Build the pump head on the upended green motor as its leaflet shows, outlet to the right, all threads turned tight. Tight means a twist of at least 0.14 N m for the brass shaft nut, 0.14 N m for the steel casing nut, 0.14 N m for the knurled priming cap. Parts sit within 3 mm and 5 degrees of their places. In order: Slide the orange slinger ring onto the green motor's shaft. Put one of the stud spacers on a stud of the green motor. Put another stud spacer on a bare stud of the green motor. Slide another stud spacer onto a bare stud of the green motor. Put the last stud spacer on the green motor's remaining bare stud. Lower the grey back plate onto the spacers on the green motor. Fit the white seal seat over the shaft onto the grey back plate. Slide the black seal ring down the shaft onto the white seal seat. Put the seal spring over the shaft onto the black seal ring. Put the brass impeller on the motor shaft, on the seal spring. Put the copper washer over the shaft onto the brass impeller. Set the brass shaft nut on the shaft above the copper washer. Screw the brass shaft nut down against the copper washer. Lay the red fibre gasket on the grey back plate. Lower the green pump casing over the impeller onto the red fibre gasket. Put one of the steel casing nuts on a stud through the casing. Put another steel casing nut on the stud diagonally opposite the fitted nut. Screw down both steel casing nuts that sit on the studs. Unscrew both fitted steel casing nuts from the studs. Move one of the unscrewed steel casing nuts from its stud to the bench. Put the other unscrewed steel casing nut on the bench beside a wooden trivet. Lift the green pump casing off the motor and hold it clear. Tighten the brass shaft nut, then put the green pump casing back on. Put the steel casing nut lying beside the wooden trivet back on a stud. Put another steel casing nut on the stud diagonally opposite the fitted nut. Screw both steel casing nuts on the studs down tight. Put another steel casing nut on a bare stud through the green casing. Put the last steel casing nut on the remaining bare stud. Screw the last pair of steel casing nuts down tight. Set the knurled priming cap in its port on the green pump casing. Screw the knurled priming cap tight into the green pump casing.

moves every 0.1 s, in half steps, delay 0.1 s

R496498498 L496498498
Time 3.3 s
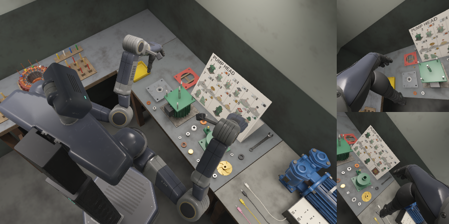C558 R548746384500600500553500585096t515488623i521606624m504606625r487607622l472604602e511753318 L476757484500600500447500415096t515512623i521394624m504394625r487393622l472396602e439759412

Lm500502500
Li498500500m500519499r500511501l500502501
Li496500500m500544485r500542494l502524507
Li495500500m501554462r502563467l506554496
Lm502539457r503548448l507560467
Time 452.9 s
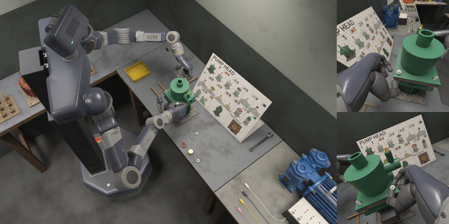C558 R501820465498559581600500502003t518534607i519560609m507543574r490540566l478539560e446781351 L507819503475582448411501545013t518473606i518434608m506456574r490460566l479461560e424791563

Rt502516489i504481487m500500497r500500497l501500497
Rt502520487i504478484r500500497l501500497
Rt503522486i505477483m500500497r500500497l501500497
Rt503523485i505476482m500500497r500500497
R497498501500502500500t503521487i505478484m500500497r500500497l500500498
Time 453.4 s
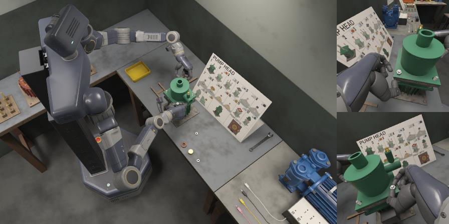C558 R501820465498559581600500502002t518534606i519559608m507543571r490540563l479539556e446782351 L507819503475582448411501545013t518473606i518434608m506456574r490460566l479461560e424791563

R497500501500504500500t503523484i505476481m500500497r500500497l500500498
R497500501502506501500m500500497l500500498
R497500501500506500500m500500497r500501497l500501498
R497500501500506500500t503521485i505477482m500500497l500501498
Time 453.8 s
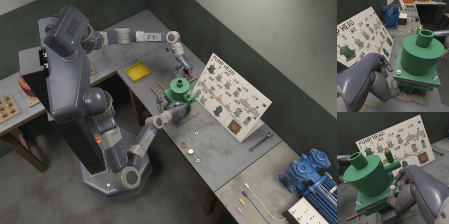C558 R501820465500559581600500500002t518535606i519559608m507543567r490540559l479539554e445783351 L507819503475582448411501545013t518473606i518434608m506456574r490460566l479461560e424791563

Rt503517489i504480486m500500497r500501498
R497500501500504500500t503519488i505479484m500501498r500501499l500501499
R497500501500506500500t503522486i505477482
R497500501500506500500t504523485i506476481m500501499r499501499l500501499
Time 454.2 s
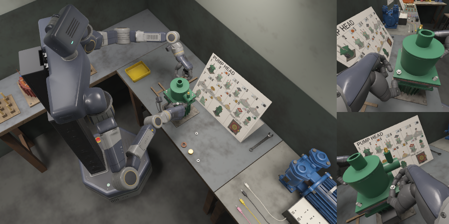C558 R501820465502559581600500497002t517535606i518559609m507544563r490541557l478540552e444786352 L507819503475582448411501545013t518473606i518434608m506456574r490460566l479461560e424791563

R498500499500506500500i506476480r499501499
R498500499500506500500r500502499
R498500499500506500500
R498500499500506500500
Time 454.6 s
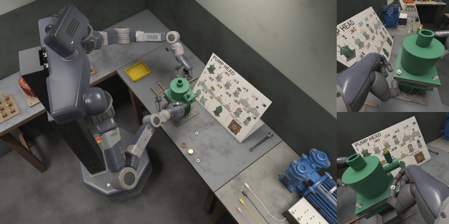C558 R501820465505559581600500493002t517535606i518559609m507545562r490542556l478541551e442789353 L507819503475582448411501545013t518473606i518434608m506456574r490460566l479461560e424791563

R498500499500506500500t504520487i505477482
R498500499501506498500t505522485i506476480
Rt504521486i505477481
R500500500500506500500t503517490i504480485l500501500
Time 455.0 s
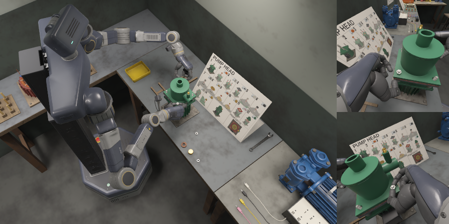C558 R501820465508559580599500489002t517535605i519559609m507545562r490543556l478541551e440791354 L507819503475582448411501545013t518473606i518434608m506456574r490460566l479461560e424791563

Rt504519489i505478483
Rt504521487i505476481
Rt505522486i506476480
hold
hold
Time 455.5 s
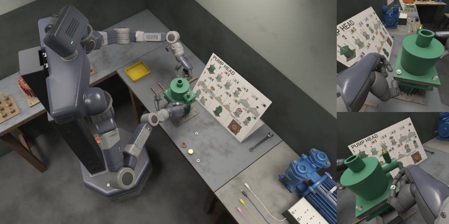C558 R501820465510559580599500487002t517535605i518559609m507545562r490543556l478542550e439793355 L507819503475582448411501545013t518473606i518434608m506456574r490460566l479461560e424791563

R498500499498504499500
hold
R500500500501504498500
hold
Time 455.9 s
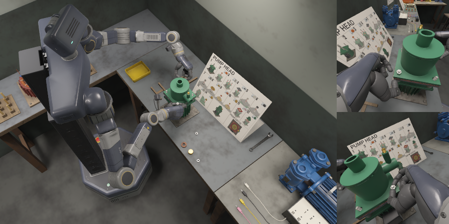C558 R501820465511559580599500486002t516535605i518559609m507545562r490543556l478542550e439794355 L507819503475582448411501545013t518473606i518434608m506456574r490460566l479461560e424791563

R500500500500504500500
R500500500500504500500
R500500500500504500500
R500500500500504500500
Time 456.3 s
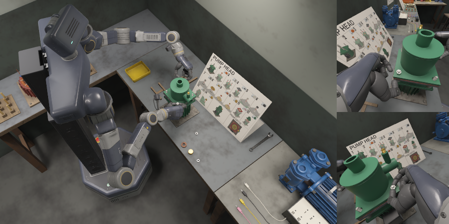C558 R501820465513559580599500484002t516535605i518559609m507545562r490543556l478542550e438795356 L507819503475582448411501545013t518473606i518434608m506456574r490460566l479461560e424791563

R500500500500504500500
R500500500501504498500
R500500500501504498500e496508505
R500500500500504500500i507475479e500506504
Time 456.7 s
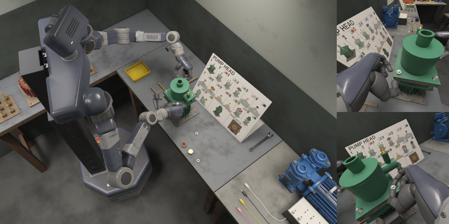C558 R501820465515559579598500482002t516535605i518559609m507545562r490543556l478542550e437797357 L507819503475582448411501545013t518473606i518434608m506456574r490460566l479461560e424791563

R500500500500504500500e498508506
R500500500500504500500e495510507
R500500500500506500500e495510507
hold
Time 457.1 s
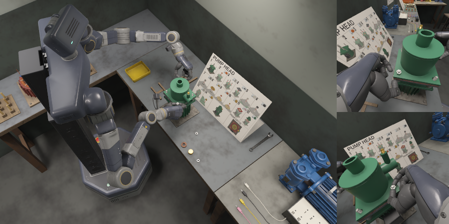C558 R501820465516559579598500480002t516535605i518559609m507545562r490543556l478542550e437797358 L507819503475582448411501545013t518473606i518434608m506456574r490460566l479461560e424791563

R500502500501504498500
R500502500501504498500
R501500498500504500500
R501500498500504500500
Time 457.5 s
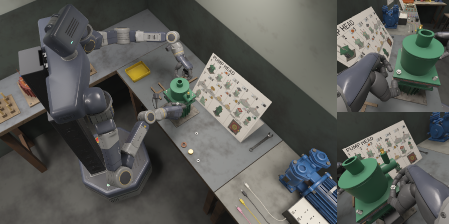C558 R501820465518559579597500478002t516535605i518559609m507545562r490543556l478542550e436799359 L507819503475582448411501545013t518473606i518434608m506456574r490460566l479461560e424791563

hold
Rt507522487i507475478
hold
hold
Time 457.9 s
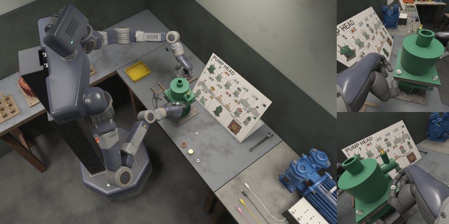C558 R501820465519559579597500477002t516535605i518559609m507545562r490543556l478542550e435799359 L507819503475582448411501545013t518473606i518434608m506456574r490460566l479461560e424791563

R500500500498502499500
R498500499498504499500
hold
R498500499500504500500
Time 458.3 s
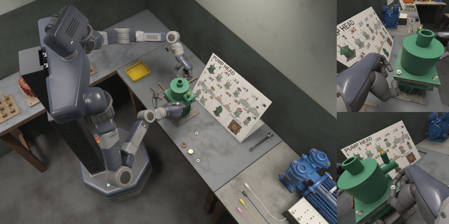C558 R501820465520559578597500475002t516535605i518559609m507545562r490543556l478542550e435800360 L507819503475582448411501545013t518473606i518434608m506456574r490460566l479461560e424791563

R498500499500506500500
hold
R499500497501504498500
R499500497501504498500
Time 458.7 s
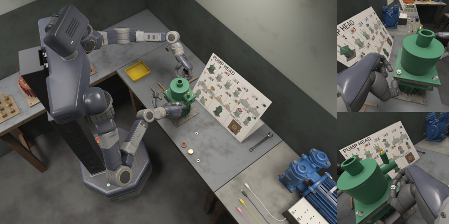C558 R501820465521559578596500473002t516535605i518559609m507545562r490543556l478542550e434801361 L507819503475582448411501545013t518473606i518434608m506456574r490460566l479461560e424791563

R499500497500506500500
Rt507522488
R500500500500504500500
R500500500501506498500
